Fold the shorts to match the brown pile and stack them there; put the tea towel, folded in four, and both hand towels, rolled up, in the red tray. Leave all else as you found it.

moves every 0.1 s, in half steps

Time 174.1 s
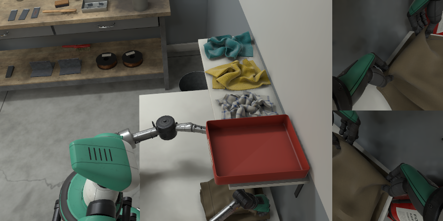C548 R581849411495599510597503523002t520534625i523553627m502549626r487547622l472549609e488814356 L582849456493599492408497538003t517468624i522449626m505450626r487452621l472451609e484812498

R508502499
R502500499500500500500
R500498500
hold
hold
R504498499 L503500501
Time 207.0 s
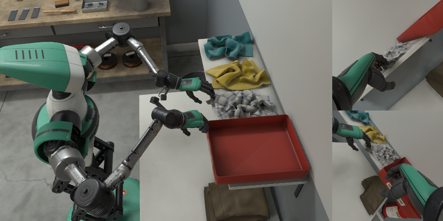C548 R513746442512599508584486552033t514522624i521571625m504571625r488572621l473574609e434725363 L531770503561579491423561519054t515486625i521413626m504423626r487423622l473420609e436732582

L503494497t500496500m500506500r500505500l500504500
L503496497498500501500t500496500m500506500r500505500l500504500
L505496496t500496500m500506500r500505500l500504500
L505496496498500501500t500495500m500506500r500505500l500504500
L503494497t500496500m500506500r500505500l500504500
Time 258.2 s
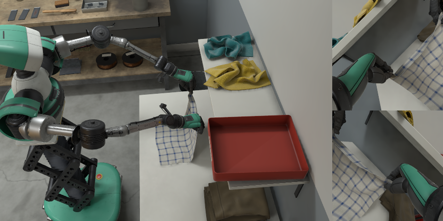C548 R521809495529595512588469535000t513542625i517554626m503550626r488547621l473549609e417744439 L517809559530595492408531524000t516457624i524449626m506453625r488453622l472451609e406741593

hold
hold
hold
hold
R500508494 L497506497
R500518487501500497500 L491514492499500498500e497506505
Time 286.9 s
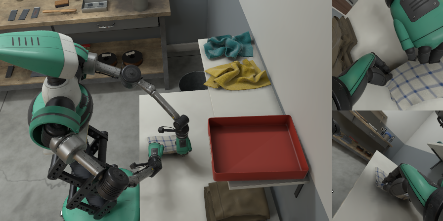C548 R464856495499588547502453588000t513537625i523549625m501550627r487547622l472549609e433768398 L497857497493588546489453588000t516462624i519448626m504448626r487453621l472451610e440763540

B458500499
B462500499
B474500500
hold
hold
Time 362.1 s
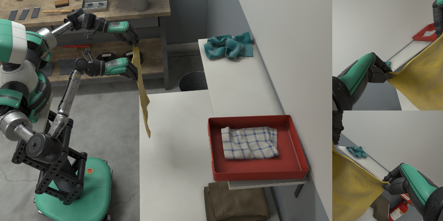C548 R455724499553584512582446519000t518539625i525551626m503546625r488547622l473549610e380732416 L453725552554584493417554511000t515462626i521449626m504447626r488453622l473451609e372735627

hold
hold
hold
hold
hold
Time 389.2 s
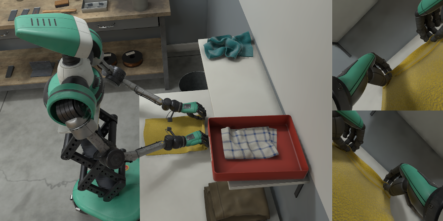C548 R534860511561578511574438526001t516541623i521558626m504556625r488551622l473552610e422805453 L533861553562578496423562516002t516459622i521443625m505442624r487446622l472444609e413807591

hold
R500494500501502508500t500510497m500496499 L502494499499498509500e505496509
R501490502499502517500t500504498i500496498m500500499r499504500l499505500 L502488499499498515500t500498499i500502499m500499500r500497500l500497501
R499490503499502523500t499493500i500504499m500507500r500511500l499508500 L499488498499500522500t499508501i500494500m499494501r500492500l500491501
R496494501501502527500t499485501i500510500m500512500r500513500l499517500 L494494496496500527500t499514502i500489500m499490501r500491499l500487500
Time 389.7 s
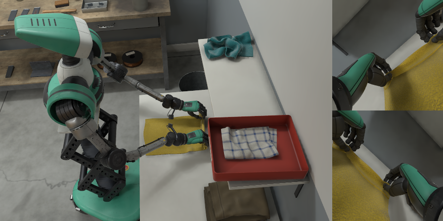C548 R533859511551586510582449524006t516538623i521559625m504559625r487558622l472558610e425803450 L532859553552585496416552515008t515463623i521440625m504439625r487441622l472438610e416805596

R492498501501500529500t499484502i500511500m500512501r501509499l500513500 L490498497495500529500t499515502i500489501r500492500
R487498500502500531500m500507500r500509500l501509500 L486500496496500531500t500510501r500492500l501493499
R483498499502500531500t500496500i500503500m500502500l501504500 L484498497496502531500i500498500
R483500499502500531500 L484498497495502529500t500501500
R483502499501500529500 L484500497495502529500
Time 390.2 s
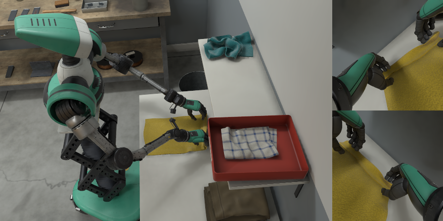C548 R529859511528595511592470524029t515525624i521569625m504568625r488569622l473571610e434795443 L528860552530595493406530513028t515475624i521432625m504432625r487432621l473429609e424797605

R485500501501498529500i500499500 L484502497495502529500
R487502500500498525500 L489502498496502527500
R491502499501498521500 L491504499499502522500
R496502499500500513500 L496502499500500513500
L497500499499500504500
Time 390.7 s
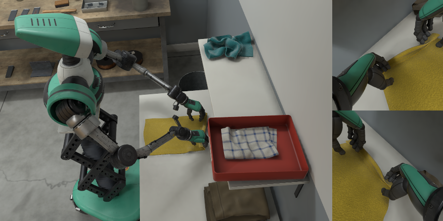C548 R525860511508599511596489525028t515525624i521568625m504568625r488569622l473571610e439789442 L524861552509599490402511514028t515475624i521432625m504432625r487431621l473429609e429792606

R498500501
hold
L501498502
R500498500 L503490501501502502500e508488506
L504482499501504504500
R500496500 L509478497501506508500
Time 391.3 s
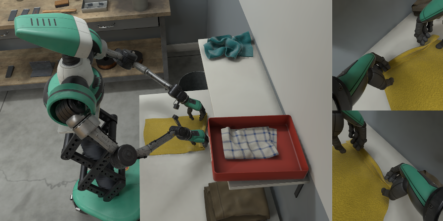C548 R525860511508599511596489525028t515525624i521568625m504568625r488569622l473571610e439789442 L525859552508599490402509515028t515475624i521432625m504432625r487431621l473429609e431790607

R500494500 L513480496501506510500
L517486494501508508500
R500496500 L521494493501508508500
R500496500 L527496491501508508500
R500496500 L528498488501510508500
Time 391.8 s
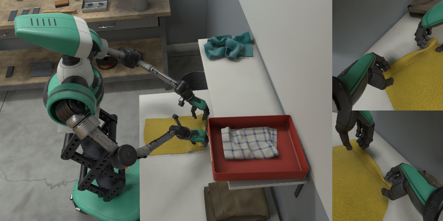C548 R525859511508599511596489525028t515525624i521568625m504568625r488569622l473571610e439789442 L530856550499600491402501522028t515475624i521432625m504432625r487431621l473429609e437785603

L533500487501510508500
R500498500 L535498486500508506500
L532498487501506504500
L525498492501504504500
L513498496
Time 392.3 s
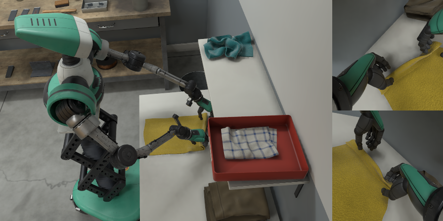C548 R525858511508599511596489525028t515525624i521568625m504568625r488569622l473571610e439789442 L538856547492599491404495529028t515475624i521432625m504432625r487431621l473429609e445780590

hold
hold
hold
R502494499499500503500
R506488500500502506500
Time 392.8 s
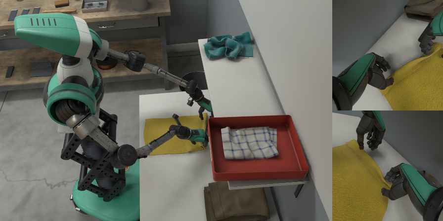C548 R525858511507599511596490525028t515525624i521568625m504568625r488569622l473571610e440789442 L539856547492599491404495529028t515475624i521432625m504432625r487431621l473429609e445780589

R511484501501504508500
R513484502499504509500e522482507
R518488502497504510500
R520494502499504511500
R520498504499502511500 L500500500
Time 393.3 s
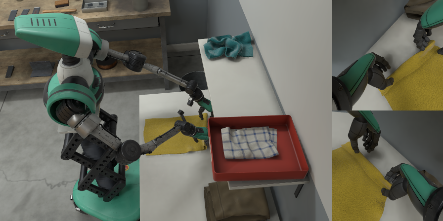C548 R529855512499599510598499522028t515525624i521568625m504568625r488569622l473571610e445785445 L539856547492599491404495529028t515475624i521432625m504432625r487431621l473429609e445780589

R524498502499502509500
R520498504499502509500
R514496504500502506500
R507498502
hold
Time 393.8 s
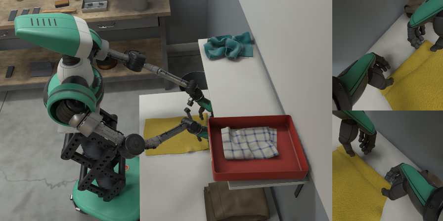C548 R533855512492599509598506521028t515525624i521568625m504568625r488569622l473571610e448783451 L539856547492599491404495529028t515475624i521432625m504432625r487431621l473429609e445780589

hold
hold
R495502497500502500500 L499502503
R490504497 L499504504500498500500
R487508494500502500500 L500504506501496502500
R485510494500504500500 L498506507501496502500
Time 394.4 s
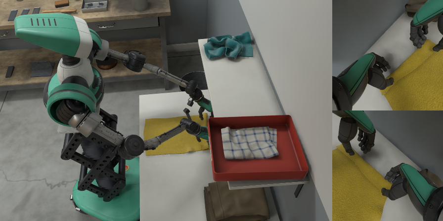C548 R532856512493599510598505519028t515525624i521568625m504568625r488569622l473571610e447784450 L539857548492599492404494527028t515475624i521432625m504432625r487431621l473429609e445780588

R488514496500504500500 L499506509501496502500
R493514498 L499508511501496502500
R498514501500502500500 L501506508500496500500
R501512502 L499504504
R504506501 L499502503
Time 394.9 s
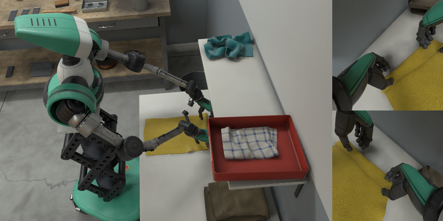C548 R530859511493599510598505517028t515525624i521568625m504568625r488569622l473571610e446785450 L538858550491599491403494524028t515475624i521432625m504432625r487431621l473429609e445780588

R510500499
R513498500
R515500501
R515500501
R513498502
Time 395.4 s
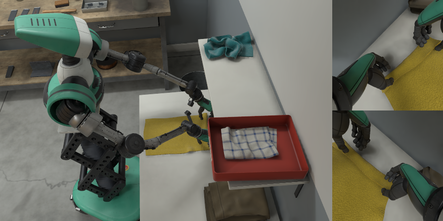C548 R534860511493599510598505517028t515525624i521568625m504568625r488569622l473571610e448785453 L538859550491599491403494524028t515475624i521432625m504432625r487431621l473429609e445780588

R513498500
R513500500
R508500499
hold
R500498500
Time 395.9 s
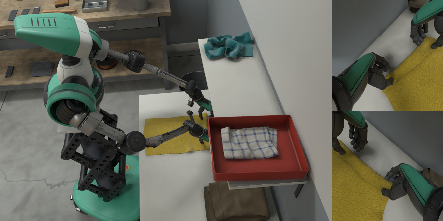C548 R536860511493599510598505517028t515525624i521568625m504568625r488569622l473571610e449784456 L538858550491599491403494524028t515475624i521432625m504432625r487431621l473429609e445780588

hold
hold
R506500500 L500502500501498502500
R513500500 L500506500
R515500501 L500508500501498502500
R513502502 L501510502501498504500
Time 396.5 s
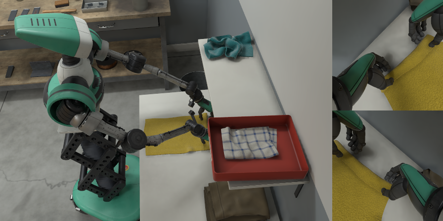C548 R538860511493599510598505517028t515525624i521568625m504568625r488569622l473571610e450783458 L538860550490599492403492523028t515475624i521432625m504432625r487431621l473429609e446780587

R515506501499498503500 L500510500501496504500
R516506503498496507500 L499510498501496504500
R510506503498496507500 L500510500
R503508501497498505500 L500508500
R499506498499500503500 L499506503
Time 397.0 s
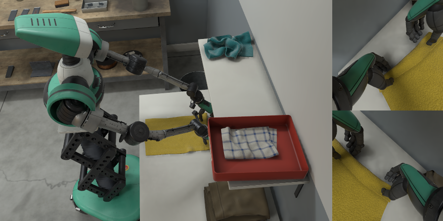C548 R541862512488599508598510519028t515525624i521568625m504568625r488569622l473571610e452781467 L539863551488599492403490521028t515475624i521432625m504432625r487431621l473429609e447779582

R500504500 L500504500
L499502498
Rt499500501
hold
hold
R496498493500498500500
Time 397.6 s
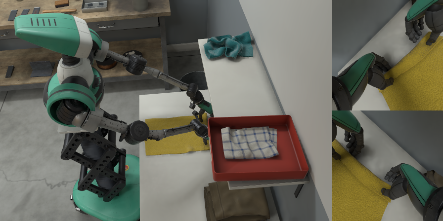C548 R541862512488599508598511519028t515525625i521568625m504568625r488569622l473571610e453781468 L538863550488599492403490521028t515475624i521432625m504432625r487431621l473429609e447779581

R492496488500496500500
R491498486500496500500 L500500500
R492502488500496500500
R493504492 L500502500t500500501
R497504497t499499499
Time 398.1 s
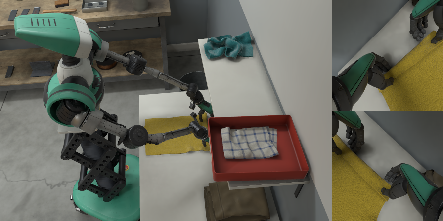C548 R539862509488599508597510522027t515526625i521568625m504568625r488569622l473571610e451782462 L538863550488599492403490521028t515475624i521432625m504432625r487431621l473429609e447779580

hold
hold
hold
hold
R497500499t500503500i500495500m500495500r500495500l500496500 L496500501t500493499i500504500m500505500r500505500l500505500
R493500498499500498500t500503501 L494500502499500498500
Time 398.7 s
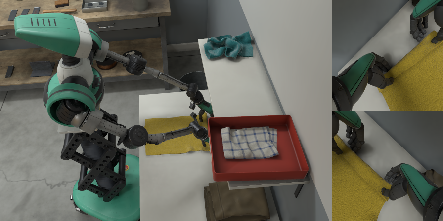C548 R539863509488599508597510522026t515526624i521567625m504567625r487568622l473570610e451782462 L538863550488599492403490521026t515474625i521432625m504433625r487432621l473430609e446779581

R490500497501500491500i500495500m500495500r500494500l500495499 L493498504497498491500m500505500r500505500
R489498498504498482500t499503500i500495500m500495500r500494500l500494499 L491496503496496482500t499496500i500504500m500505500r500505500l500504500
R485498499505498477500t499504500i500495500m500495500r500494500e476516447 L487496504495494479500t499496500m500505500r500505500l500504500
R484498497505500477500t499504500i500494500m500495500r500494500l499496500 L484496503494494477500i500504500m500505500r500505500l500504500e470522561
R484500497506502479500i500494500m500495500r500494500l500496500 L484498503495496479500t499496500i500504500m500505500r500505500l500504500
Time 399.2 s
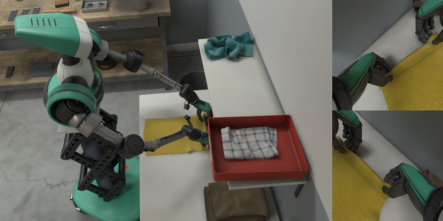C548 R536862508503599511597495522011t515533624i521560626m504559625r487559622l473562609e446786451 L536862551503599489402505517011t515466624i521438625m504441625r487441622l473437609e440785596

R485500499504502482500t499503500i500494499m500495500r500494500l500496500 L486500503495498480500t500496500i500504500m500505500r500505500l500504500
R489500499504500486500t499503500i500493499m500495500r500494500l500496500 L492498501497498484500t500496500i500504500m500506500r500505500l500504500
R493498498502500489500t500503501i500494500m500495500r500494500l500496500 L494498502497500491500t500495500i500505500m500506500r500505500l500504500
R496500499504500492500t500504501i499494500m500494500r500494500l500496500 L496498501497500492500t500495500i500505500m501507499r500505500l500504500
R498500501503500495500t500506499i499492498m500494499l500496500 Lt500494500i500506500m501507499r500505500l500504500
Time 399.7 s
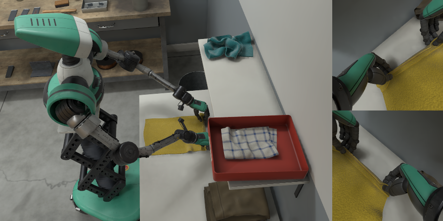C548 R534861508515598514596482521003t515535625i522554627m504553626r487550622l473556609e441790446 L534862551516598486403518516003t515463625i521443626m503446627r487448622l472443609e434789601

Rt500509499m500493499l500496500 Li500507499m501507498r500505500l500504500
Rt500509498m500496498l500494500 Lt500497499i500508499m500507498l500504500
Rt501514496i499490497m501495497 Li500509498m500505498l500504500
Rt501521493i498487495m501493496 Lt500492497i499506498l500504500
Ri498486495 Lt500485496i499506498m501506497
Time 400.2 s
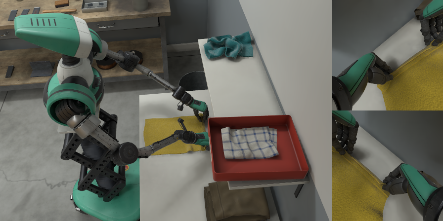C548 R534861508516598515596481521001t515536626i521553626m504552627r487547622l473549609e440790446 L534862551517598486403519516002t515466626i522448626m504449627r487453622l472449609e434790601

Lt501479494i498507497m501507496
L501500502t502476493i499508497m501508496
R501498497499500498500 L501498502501500497500i499509496
R504496499 L503496501t502477492
R508492497499500496500 L504490501501498497500
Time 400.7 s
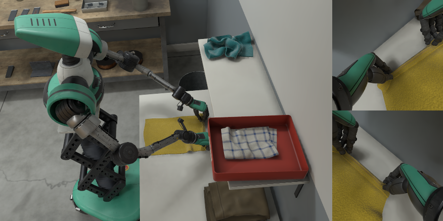C548 R535861508517598514596480521001t515536626i521553626m504552627r487547622l473549609e440790446 L534861551518598487403520516001t515464626i521448626m505448628r487453622l472451609e434790602

R510486499498500494500 L507484502503498495500t501477492
R508482499498502494500 L503482503502500493500
R504480501497502492500t502520493 L501482502502500493500
R502480499497500491500 L501482502501500491500
R499480498499500490500 L501482502503500490500
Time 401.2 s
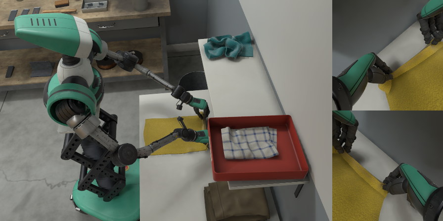C548 R537856508524596512594474521001t515537626i521553626m504552627r487547622l473549609e439791445 L535856551524596489405526516001t515464626i521448626m505448628r487453622l472451609e432791603

R500482500499500492500 L500482500502498493500
R500486500498500494500 L500486500500498494500
L499492503501500496500
hold
R500498500
hold
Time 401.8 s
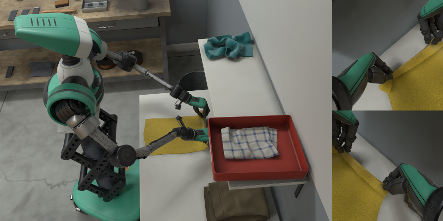C548 R537853508527596511593471521001t515537626i521553626m504552627r487547622l473549609e438791444 L535854551528595489406529516001t515464626i521448626m505448628r487453622l472451609e430792604

hold
R499500498
R497500499501500496500 L498500501501498496500
R493500498499500492500 L494500502502498493500
R491500499498500488500 L490502501502496489500
R487502498497500486500 L487502500503496484500
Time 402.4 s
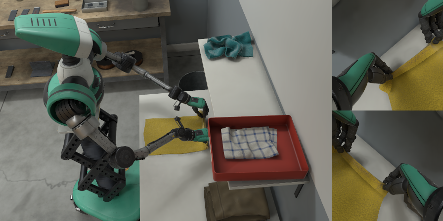C548 R536853508532594511592466521001t515537626i521553626m504552627r487547622l473549609e435793444 L534854551533594491407534515001t515464626i521448626m505448628r487453622l472451609e427794604

R485504499499500484500e473520496 L484504501503496484500
R482504498498500482500 L483502499503496484500e467524496
R480506498496500482500 L481506500504498482500e466524493
R478510499496500482500 L479510501504498482500
R478512499499500484500 L477514501503498484500
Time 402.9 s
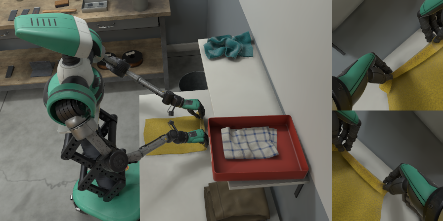C548 R532855508546588509585453522001t515537626i521553626m504552627r487547622l473549609e427799444 L530855551547588495413548514001t515464626i521448626m505448628r487453622l472451609e418801602

R477514499499500484500 L477514501503500484500
R478514499499500485500 L479514501501500485500
R476516498501500485500 L479516501501500485500
R478516497501500485500 L479516501501500485500
R478516497500498487500 L477516501502500487500
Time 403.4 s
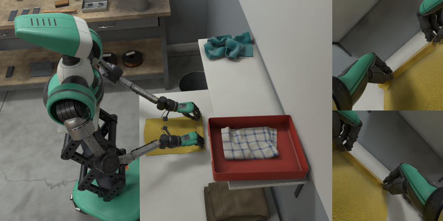C548 R527858507558581509578441522000t515537626i521554627m504552627r487547622l473549609e416806447 L525859551559581496421559515001t515464626i521448626m505448628r487453622l472451609e407808596

R483512499499498490500 L482514502501500491500
R487510498 L488510502500500494500
R493508498499500496500 L494504502
R497502499 L498502501
hold
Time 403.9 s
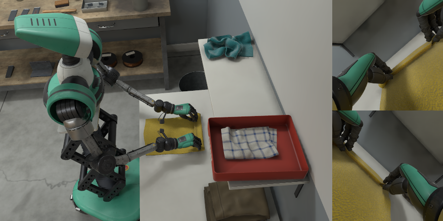C548 R524860507563577509574437523000t515537625i521554627m504552627r487547622l473549609e413807448 L522861551563578496424563515001t515464626i521448626m505448628r487453622l472451609e403809594

hold
R501498497502502512500m501493496 L500496500499498511500i499507497m500509495
R500494500502504525500t501510496i500495498m500500498r499507501l498507502 L499494498499498522500t501487496i500501499m499501497r499493501l498493502
R498490501501502529500t500493499i501510501m500511500r499519501l497519502 L499494498497500528500t500505498i500487500m499487498r499480502l498484502
R496494501500500530500t500481499i500519500m500520500r500526500l500526500 L497494499498500530500t500517499i500479501m500478498r498470502l499477501
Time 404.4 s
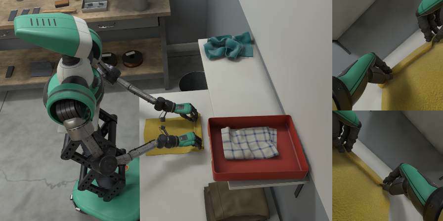C548 R523859507552585509582448521003t515536625i521554626m504555626r487554623l471556611e416805445 L521860550553585495416553514004t515463626i521445627m504444627r486446623l471444611e406808598

R496496501500500530500t500480499i500524499m500522499r500519500l501520499 L497496497496500531500t500521498i500477498m501478499r501481499l502478499
R496498501502500531500m500514498r501508499 L496496495496502531500t500517499i500484498m501487499
R496498499502500531500t500494500i500509498r501506499l501506499 L497498497496502531500t500507500i500493499r502496498l502492499
R496498499501500529500t500499500m500502500 L497498497498502530500t500501500i500499500
R498500501501500529500 L501498497497502528500
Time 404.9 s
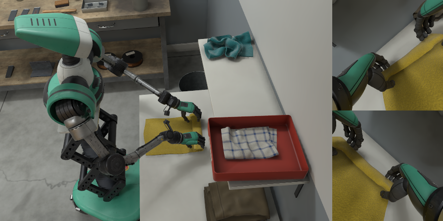C548 R521859508527596510594472521045t515517624i521577625m504576625r488575622l472578609e426798440 L520860550527596493405528513045t515483625i521423625m504424625r488424622l473421610e417801605

R502500499501498529500i500499500 L503498497497502528500r500499500
R506496500501498527500 L506496498497502528500
R510490503500498525500 L510492499498502526500
R514488504499498523500 L516486497499502522500
R518486502501498521500 L520486497498502520500
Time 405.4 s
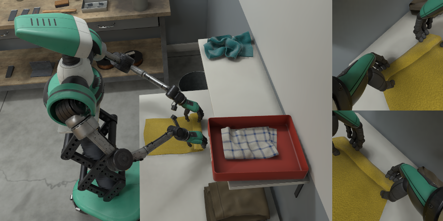C548 R522858508503599510597495523044t515517624i521576625m504577626r488577622l473579609e435792441 L521859550504599490401505514044t515483624i521424625m504424625r488423622l473421610e427794605

R520488502498500520500 L523490499500502519500
R520492502497498516500e535478522 L521492499502502518500
R513496502497498510500e523484513 L512494498501502510500
R506496500499500504500
R498498501
